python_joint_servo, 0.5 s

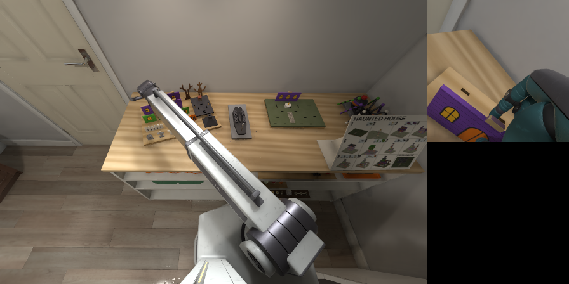R joints -39 87 290 -16 -52 27, 751 535 92, 1 1 -100, 95 30 1, 7, tips 22 27 122, 21 68 123, 6 29 74, -8 26 70, -17 29 63. Torso joints 613. Base. Head 0 57. Camera 24 173 799, 54 0 -84, 0 -100 0
arm.servo_j([-0.680, 1.517, 0.290, -0.279, -0.913, 0.477])
arm.gripper.move(0.007)
arm.move_thumb(0.022, 0.027, 0.122)
arm.move_index(0.021, 0.068, 0.123)
arm.move_middle(0.006, 0.029, 0.074)
arm.move_ring(-0.008, 0.026, 0.070)
arm.move_little(-0.017, 0.029, 0.063)
torso.move(0.613)
base.move(0.000, 0.000, 0.000)
head.move(0.000, 1.000)

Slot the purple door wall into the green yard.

arm.gripper.move(0.000)
arm.move_thumb(0.021, 0.039, 0.122)
arm.move_index(0.021, 0.055, 0.121)
arm.move_ring(-0.008, 0.026, 0.068)
arm.move_little(-0.017, 0.030, 0.064)
